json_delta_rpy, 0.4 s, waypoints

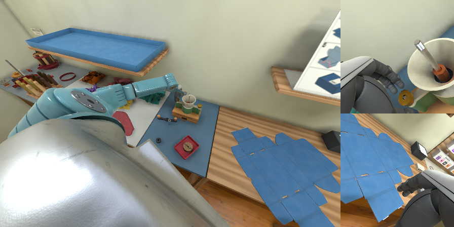R 385 -398 155, 0 0 -100, 100 0 0, 96, tips 15 -12 123, 21 106 124, 4 106 125. L 524 456 159, 0 0 -100, -89 -45 0, 39, tips 16 -20 124, 25 -73 126, 6 -74 125. Base. Head 47 50. Camera 83 56 698, 44 47 -77, 73 -68 0

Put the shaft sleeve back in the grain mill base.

{"right": {"position": {"x": -0.3, "y": 0.2, "z": 0.2}}, "left": {"position": {"x": -78.6, "y": -29.1, "z": -8.7}, "rotation": {"roll": -0.3, "pitch": 0.2, "yaw": 8.7}, "grip": 0.33, "thumb": {"thumb_x": -0.5, "thumb_y": -3.1, "thumb_z": 0.0}, "index": {"index_x": -0.5, "index_y": 2.6, "index_z": 0.4}, "middle": {"middle_x": 0.0, "middle_y": 4.0, "middle_z": 0.0}}, "head": {"pan": -0.1, "tilt": 0.0}}
